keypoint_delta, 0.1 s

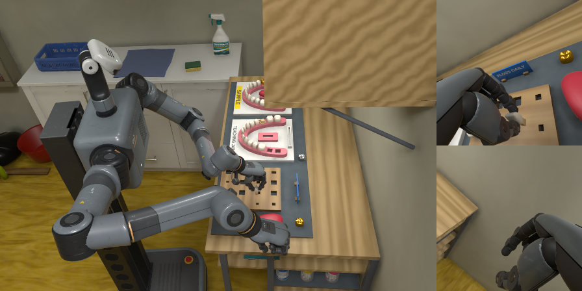R 59 941 580, 0 100 -1, 100 0 1, 13, tips 17 26 123, 25 66 125, 6 44 75, -13 40 67. L 35 1167 987, 1 100 -1, -94 1 -35, 2, tips 16 -34 123, 25 -59 125, 6 -45 63, -13 -42 57. Camera 1270, -7 69 72, 100 9 0

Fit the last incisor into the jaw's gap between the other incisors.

R500499501495501499504501499t500499500i500500500m500499500r500500500 L494475552504499501495499499t502491498i499509497m500500501r500501501
